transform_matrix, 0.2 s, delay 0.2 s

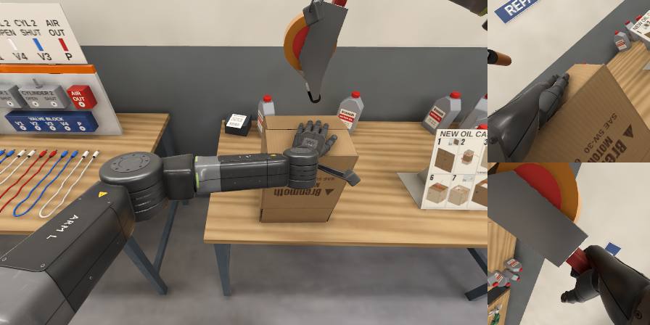R 627 -257 1420, 26 -91 -32, 94 32 -15, 11, tips 3 14 126, 20 41 65, 5 40 65, -10 34 62, -20 33 60. L 557 -199 1042, 44 -18 -88, -81 35 -47, 31, tips 56 -103 74, 27 -145 95, 4 -153 102, -18 -145 97, -40 -123 85. Base. Head 0 43. Camera 76 -2 1482, 72 0 -69, 0 -100 0
right matrix: -0.238 0.935 0.263 0.627 0.264 0.322 -0.909 -0.257 -0.935 -0.147 -0.324 1.420; gripper: 0.011; thumb: 0.003 0.014 0.126; index: 0.020 0.041 0.065; middle: 0.005 0.040 0.065; ring: -0.010 0.034 0.062; little: -0.020 0.033 0.060
left matrix: -0.396 -0.807 0.439 0.557 -0.918 0.353 -0.179 -0.199 -0.010 -0.474 -0.881 1.042; gripper: 0.031; thumb: 0.056 -0.103 0.074; index: 0.027 -0.145 0.095; middle: 0.004 -0.153 0.102; ring: -0.018 -0.145 0.097; little: -0.040 -0.123 0.085
base: 0.000 0.000 0.000
head: -0.001 0.759

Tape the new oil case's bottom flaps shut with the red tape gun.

right matrix: -0.239 0.937 0.254 0.625 0.144 0.293 -0.945 -0.150 -0.960 -0.189 -0.205 1.403; gripper: 0.000; thumb: 0.003 0.022 0.126; index: 0.021 0.043 0.060; middle: 0.005 0.042 0.058; ring: -0.011 0.036 0.055; little: -0.019 0.036 0.055
left matrix: -0.388 -0.842 0.376 0.552 -0.922 0.355 -0.155 -0.197 -0.003 -0.406 -0.914 1.028; gripper: 0.030; thumb: 0.056 -0.104 0.074; index: 0.026 -0.142 0.098; little: -0.041 -0.124 0.080
head: -0.004 0.759
